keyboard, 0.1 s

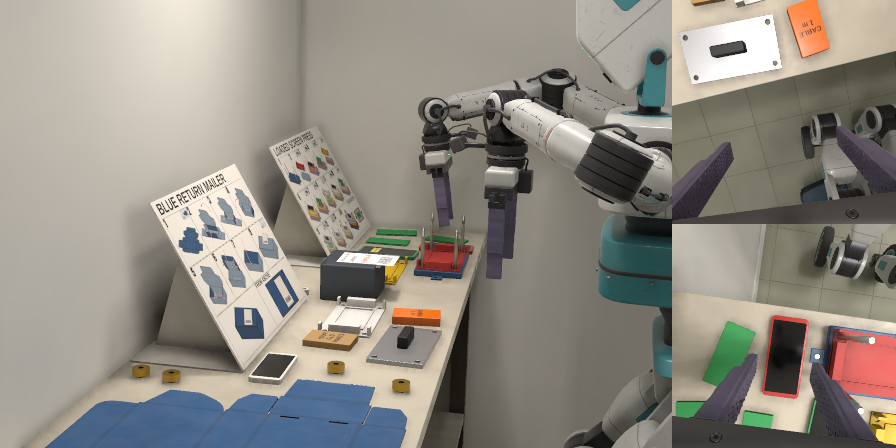R 270 483 2200, 15 99 -3, -23 0 -97, 65. L 286 413 1547, 0 100 0, 31 0 95, 128. Base. Camera 561, 0 22 97, 100 -1 0

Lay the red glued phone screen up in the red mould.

R> f2 s1
